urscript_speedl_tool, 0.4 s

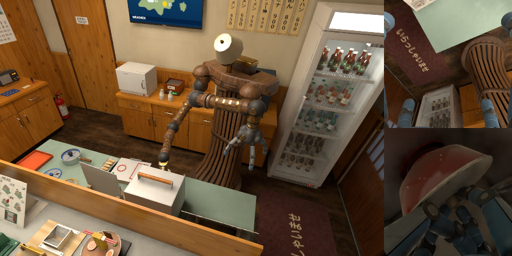R -156 1222 832, 6 52 -86, -3 -86 -52, 0, tips 0 34 112, 25 12 184, 0 33 179, -20 14 183. L 320 776 828, 0 100 1, -100 0 -5, 195, tips 0 110 179, 110 0 179, 0 -110 179, -110 0 179. Base. Camera 1319, 2 60 80, 100 -3 0

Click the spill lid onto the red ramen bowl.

speedl(in_tool([0.002, 0.059, -0.015, 0.00, 0.00, 0.00]), a=5) # right
rq_move(255) # right
set_thumb([0.000, 0.000, 0.000]) # right
set_index([0.000, 0.000, 0.000]) # right
set_middle([0.000, 0.000, 0.000]) # right
set_ring([0.000, 0.000, 0.000]) # right
speedl(in_tool([0.003, 0.002, 0.002, 0.00, 0.00, 0.00]), a=5) # left
rq_move(0) # left
set_thumb([0.000, 0.000, 0.000]) # left
set_index([0.000, 0.000, 0.000]) # left
set_middle([0.000, 0.000, 0.000]) # left
set_ring([0.000, 0.000, 0.000]) # left
set_base([0.000, 0.000, 0.000])
